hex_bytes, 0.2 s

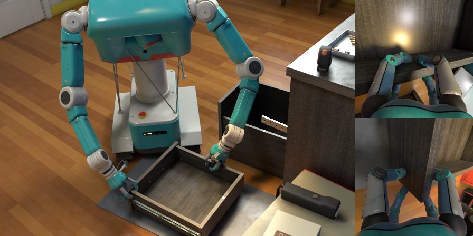R -321 1394 1323, 52 83 -20, 19 -34 -92, 24, tips 0 -27 121, 22 0 120, 0 10 119, -22 0 122. L 23 1406 1489, -50 86 6, -85 -47 -24, 28, tips 0 14 122, 14 0 122, 0 -28 122, -20 0 120. Camera 1508, -5 60 80, 100 9 0

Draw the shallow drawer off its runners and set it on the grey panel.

7EF7EF82780E8047F6EC68008008008008008008008008008007F38007F67E981F7FD80D7ECE4780D80080D7F380080080080180D80080080D
